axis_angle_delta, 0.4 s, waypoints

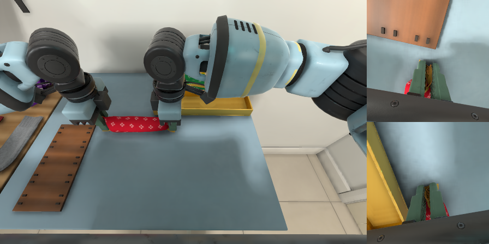R 491 30 14, -1 1 -100, -100 0 1, 8. L 492 223 14, 0 0 -100, 100 0 0, 10. Base. Head 0 54. Camera 242 0 372, 58 0 -81, 0 -100 0

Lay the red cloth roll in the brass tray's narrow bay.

right position: 0.0 0.0 -0.1; gripper: 0.5
left gripper: 0.5
base: 0.0 0.0 0.0
